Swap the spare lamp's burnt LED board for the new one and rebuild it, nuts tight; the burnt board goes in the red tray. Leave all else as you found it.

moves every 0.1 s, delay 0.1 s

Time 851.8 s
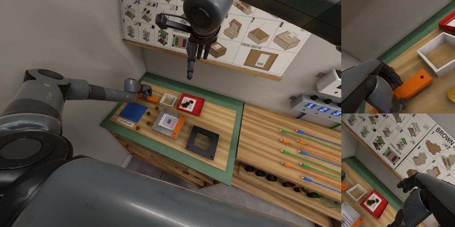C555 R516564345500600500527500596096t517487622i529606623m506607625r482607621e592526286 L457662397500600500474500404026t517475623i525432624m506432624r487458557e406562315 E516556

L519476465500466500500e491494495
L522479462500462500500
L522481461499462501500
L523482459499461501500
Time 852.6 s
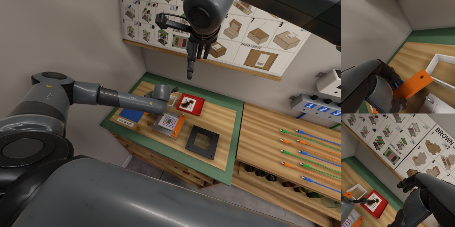C555 R516563345500600500527500596096t517487622i529606623m506607625r482607621e592526286 L476646363501600501578500437026t517475623i525432624m506432624r487458556e415569319 E516556

L516507473499474501500
L509509484499484501500
L504504494
hold
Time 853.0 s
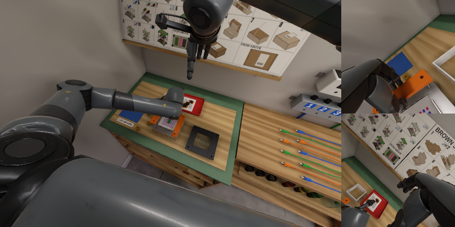C555 R516564345500600500527500596096t517487622i529606623m506607625r482607621e592526286 L480649356499600500591501460026t517475623i525432624m506432624r487458556e421575319 E516556

L500500499
hold
L501501499
L501501499500501500500
L501502499
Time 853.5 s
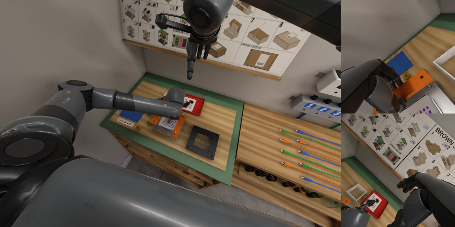C555 R516564345500600500527500596096t517487622i529606623m506607625r482607621e592526286 L480649355499600500591500459026t517475623i525432624m506432624r487458556e422576319 E516556

L501504499
L500505500
L500505500
L500505500
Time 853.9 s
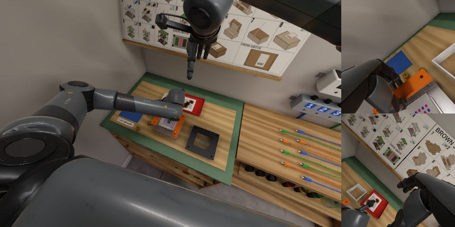C555 R516564345500600500527500596096t517487622i529606623m506607625r482607621e592526286 L480651355499600500591501459026t517475623i525432624m506432624r487458556e422576319 E516556

L500505500
L500505500
L501504500
L501504499
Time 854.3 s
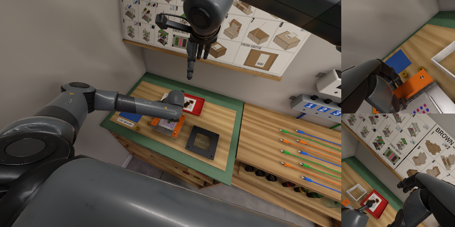C555 R516564345500600500527500596096t517487622i529606623m506607625r482607621e592526286 L480653355499600500591501459026t517475623i525432625m506432624r487458556e423577319 E516556

L500505499
L500505500
L500505499
L500506499
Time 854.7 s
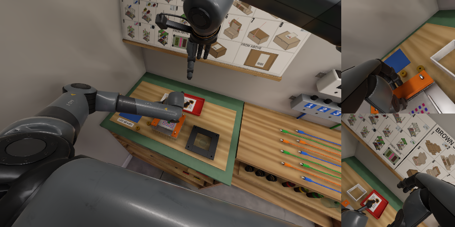C555 R516564345500600500527500596096t517487622i529606623m506607625r482607621e592526286 L480655355499600500591501458026t517474623i525432625m506432624r487458556e423578318 E516556

L500500500
L500499499
hold
hold
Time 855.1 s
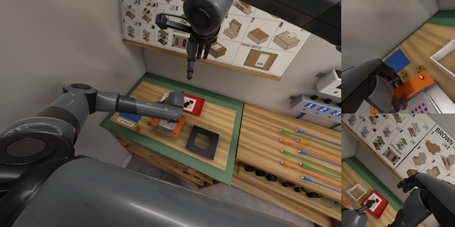C555 R516564345500600500527500596096t517487622i529606623m506607625r482607621e592526286 L480655355499600500591501458026t517475623i525432625m506432624r487458556e423578318 E516556

hold
Lt502477493i499514496r500499500
hold
L501500499501500499500
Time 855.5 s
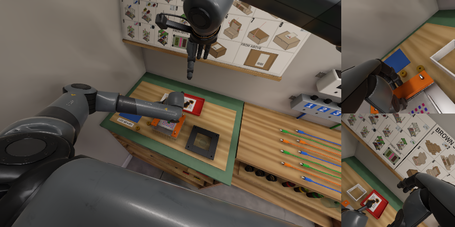C555 R516564345500600500527500596096t517487622i529606623m506607625r482607621e592526286 L480655355499600500591501458026t517475623i525432625m506432624r486457556e423578318 E516556

hold
L501500500
L500501500
L500501499
L500502499
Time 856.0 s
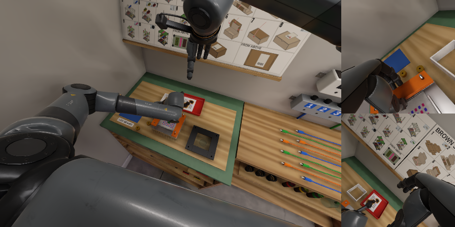C555 R516564345500600500527500596096t517487622i529606623m506607625r482607621e592526286 L480655356500600501591500458026t517475623i525432625m506432624r486457556e423578318 E516556

L501502498
L501502498
L501503499
L501504499
L501506499
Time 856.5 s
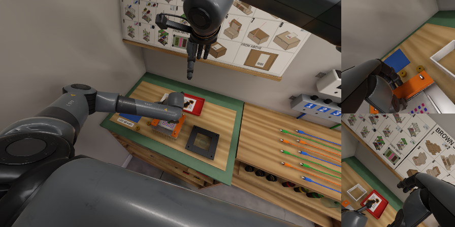C555 R516564345500600500527500596096t517487622i529606623m506607625r482607621e592526286 L481655356500600501591500458026t517475623i525432625m506432624r486457556e423579318 E516556

L501500500
hold
hold
L501500499
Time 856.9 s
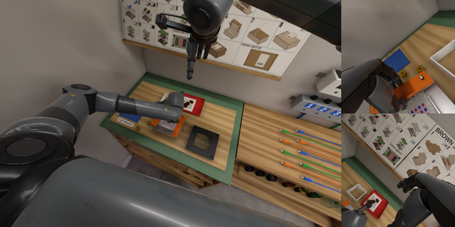C555 R516564345500600500527500596096t517487622i529606623m506607625r482607621e592526286 L481655355500600501591500458026t517475623i525432625m506432624r486457556e423578318 E516556

hold
hold
L502501499
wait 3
L502502499499500500500
hold
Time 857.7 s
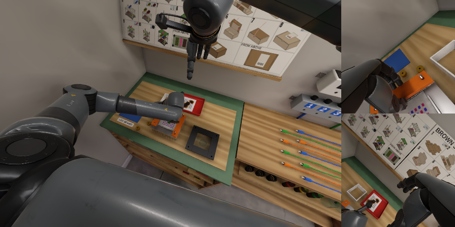C555 R516564345500600500527500596096t517487622i529606623m506607625r482607621e592526286 L481655355500600501591501459026t517474623i525432625m506432624r486457556e423579318 E516556

L502502499500501500500
L502503500
hold
L500500500500500500500
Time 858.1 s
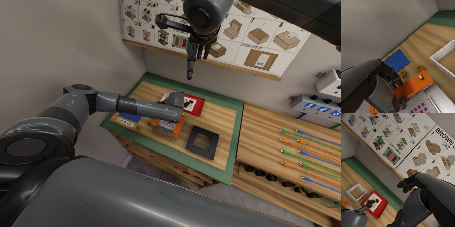C555 R516563345500600500527500596096t517487622i529606623m506607625r482607621e592526286 L481655356499600500591501458026t517474623i525432625m506432624r486457556e424579319 E516556

hold
hold
L501500500
hold
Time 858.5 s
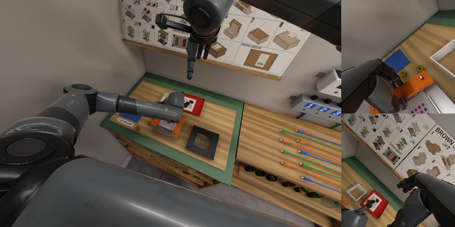C555 R516564345500600500527500596096t517487622i529606623m506607625r482607621e592526286 L480655356499600500591501458026t517475623i525432625m506432624r486457556e423579318 E516556

hold
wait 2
L500500500
L500501500500500499500
L500501499
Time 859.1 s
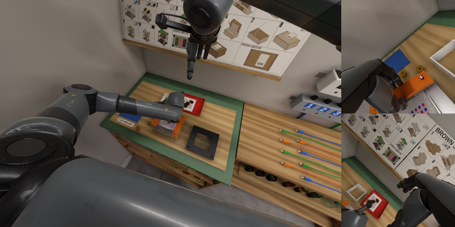C555 R516564345500600500527500596096t517487622i529606623m506607625r482607621e592526286 L480655356499600500591501458026t517475623i525432625m506432624r486457556e423579318 E516556

L500502499
L501502499
L501503499
L501503500
L501503500
L501504500
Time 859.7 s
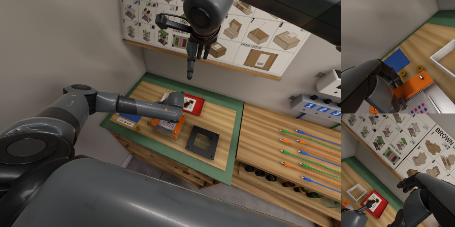C555 R516563345500600500527500596096t517487622i529606623m506607625r482607621e592526286 L481655356500600500591501458026t517475623i525432625m506432624r486457556e423579319 E516556

L501506500
L500500501
hold
hold
hold
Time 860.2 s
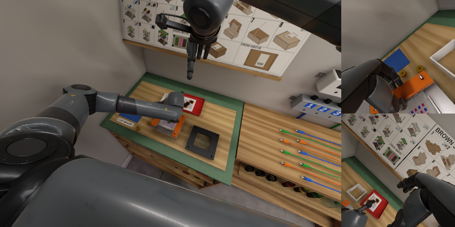C555 R516564345500600500527500596096t517487622i529606623m506607625r482607621e592526286 L480655356500600500591500458026t517475623i525432624m506432624r486457556e423579318 E516556

Lt502478494i499515495m500511497
hold
L501499501
L501493501
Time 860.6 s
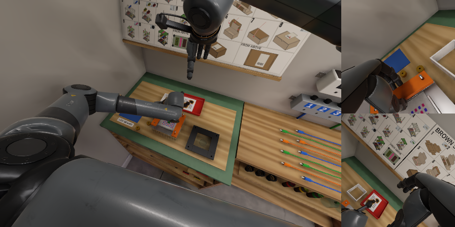C555 R516563345500600500527500596096t517487622i529606623m506607625r482607621e592526286 L480655356500600500591500458026t516475623i525433624m506433624r486457556e423579318 E516556

L501487500
L501485500
L501486500t503476493i499513496
hold
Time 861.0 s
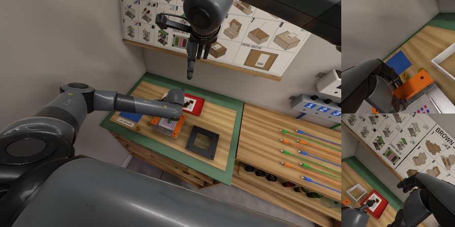C555 R516564345500600500527500596096t517487622i529606623m506607625r482607621e592526286 L481649356500600500591500458026t517476623i525433624m506433624r486457556e422577318 E516556

hold
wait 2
L499500499
L499501499
L499502499
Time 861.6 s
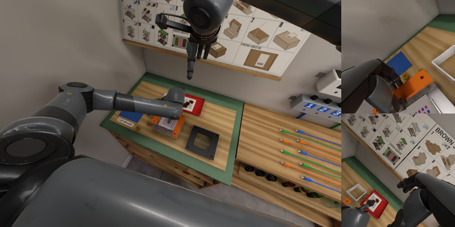C555 R516564345500600500527500596096t517487622i529606623m506607625r482607621e592526286 L480649356500600500591500458026t517476623i525433624m506433624r486457556e421577318 E516556

L499504499
L500505500
L500505500
L500505500
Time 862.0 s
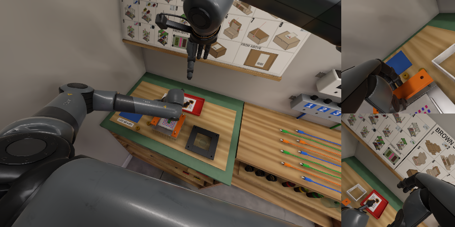C555 R516564345500600500527500596096t517487622i529606623m506607625r482607621e592526286 L480651356500600500591500458026t517476623i525433624m506433624r486457556e422578318 E516556

L500506500
L500506500
L500505499
L501505499
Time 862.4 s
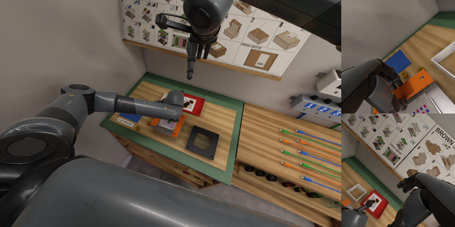C555 R516564345500600500527500596096t517487622i529606623m506607625r482607621e592526286 L480653356500600500591500458026t517476623i525433624m506433624r486457556e422579318 E516556

L501505500
L500505500
L500505500
L500505500
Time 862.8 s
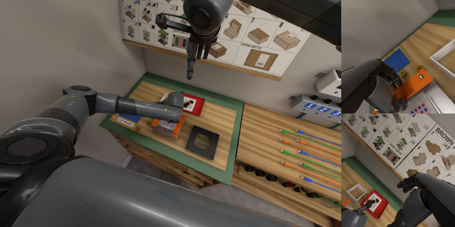C555 R516564345500600500527500596096t517487622i529606623m506607625r482607621e592526286 L480656355500600500591500458026t517476623i525433624m506433624r486457556e423580317 E516556

L500505500
L500505499
L500506499
L500506500e502499501
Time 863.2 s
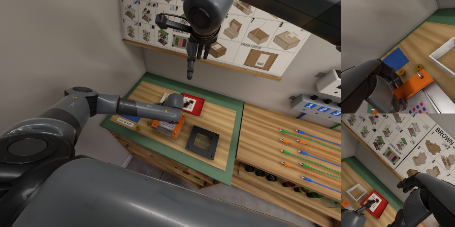C555 R516564345500600500527500596096t517487622i529606623m506607625r482607621e592526286 L480658355500600500591500458026t517476623i525433624m506433624r486457556e423581317 E516556

L500505500
L501504500
L500505499
L500505500
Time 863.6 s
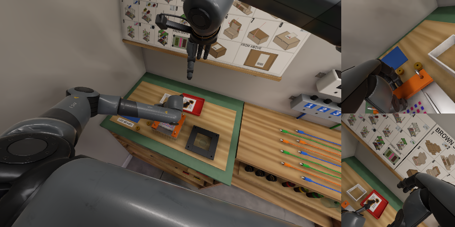C555 R516564345500600500527500596096t517487622i529606623m506607625r482607621e592526286 L480661356500600500591500458026t517476623i525433624m506433624r486457556e424581317 E516556

L500506500
hold
L500500500
L500500500
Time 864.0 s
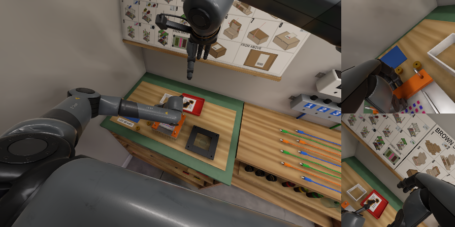C555 R516564345500600500527500596096t517487622i529606623m506607625r482607621e592526286 L480662356500600501591500458026t517475623i525433624m506433624r486457556e424582317 E516556

hold
hold
hold
hold
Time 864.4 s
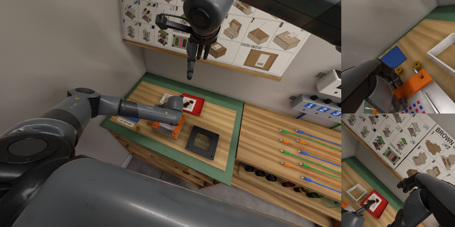C555 R516564345500600500527500596096t517487622i529606623m506607625r482607621e592526286 L480662356500600500591500458026t517476623i525433624m506433624r486457556e424582317 E516556

L500499500t502485497i499508498m500507498
Lt500498500i500501500m500501500
L500499500t500501500i500499500m500499500
L500497499t500501500i500499500m500498500
L500493499t500501500i500498500m500498500
L500489500t500502500i500498500m500498500
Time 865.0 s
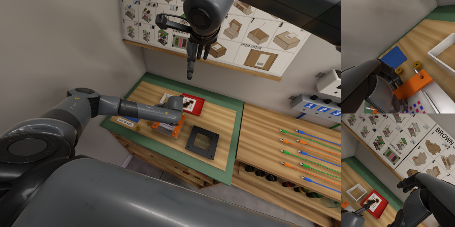C555 R516564345500600500527500596096t517487622i529606623m506607625r482607621e592526286 L480661355500600500591500458031t517478624i526431624m506430625r486457556e424581317 E516556

L500485501t500506500i501493500m500493500r500501503
L501482501500501500500t500511500i501487500m500488500r500501505
L502482506500506500500t500515500i502483501m500484500r500501505
L504484511500512500500t500517500i502482501m500483500r500501505
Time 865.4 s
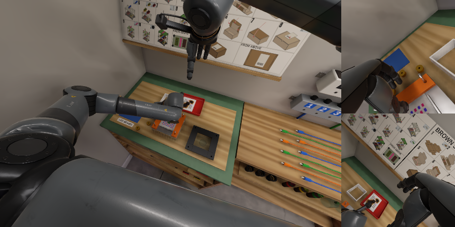C555 R516564345500600500527500596096t517487622i529606623m506607625r482607621e592526286 L480654356500600500590500456049t517486624i527420625m506421625r487458560e422578318 E516556

L505486517500519500500t500518500i502483500m500483500r500501505
L506487521500524500500t500517498i501487499m500483499r500501504e493481505
L507490523500526500500t501513498i501489498m500486500e493481505
L508495523500526500500e493485503
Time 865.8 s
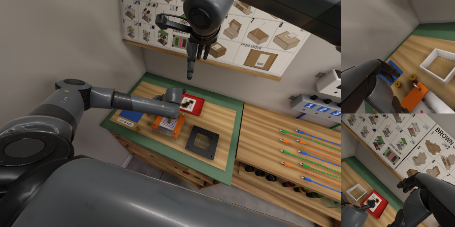C555 R516564345500600500527500596096t517487622i529606623m506607625r482607621e592527286 L483648364500600500572500431092t516508623i529399625m506398625r487460566e419571320 E516556

L507499524500526499500t500503499m500497500e493488501
L507500524500526499500e493489500
L507500523500526500500e494490500
L508500523500526499500e496491501
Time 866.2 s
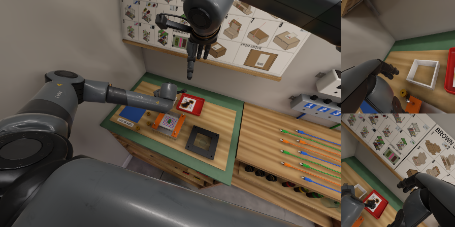C555 R516564345500600500527500596096t517487622i529606623m506607625r482607621e592526286 L486647375500600500539500408096t517513622i529394624m506393625r487460566e417566321 E516556

L507500524500526499500
L507501524500526499500
L507507523500526499500
L507514522501524499500
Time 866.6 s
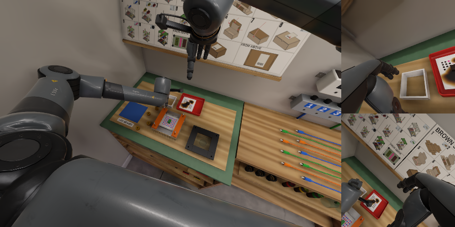C555 R516564345500600500527500596096t517487622i529606623m506607625r482607621e592526286 L489647385499600500500500400096t517513622i529394624m506393625r487460566e416563321 E516556

L506520518501520499500
L505524514500516499500
L504523511500513499500e512507503
L503519509500510499500
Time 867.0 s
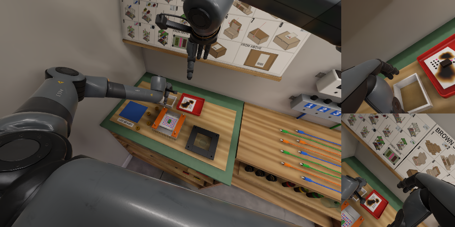C555 R516564345500600500527500596096t517487622i529606623m506607625r482607621e592526286 L492656393500600500471500404096t517513622i529394624m506393625r487460566e421566322 E516556

L502514507500507500500
L501510505500505500500
L501505503
hold
